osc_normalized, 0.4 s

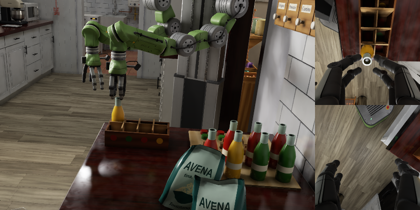R 419 -351 164, 0 0 -100, 49 87 0, 126, tips 18 -74 147, 18 74 147, -18 74 147, -18 -74 147. L 563 -99 194, 1 0 -100, 90 44 1, 29, tips 18 22 147, 18 -22 146, -18 -22 146, -18 22 147. Base. Camera 1609 632 604, -84 -43 -33, -48 88 6

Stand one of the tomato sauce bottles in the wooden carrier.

[0.000, 0.000, 0.000, 0.000, 0.000, 0.000, -1.00, 0.000, 0.000, 0.000, 0.000, 0.000, 0.000, 0.000, 0.000, 0.000, 0.000, 0.000, 0.000, -0.030, 0.337, 0.106, 0.000, 0.000, 0.000, 0.54, 0.000, 0.000, 0.000, 0.000, 0.000, 0.000, 0.000, 0.000, 0.000, 0.000, 0.000, 0.000, 0.000, 0.000, 0.000]
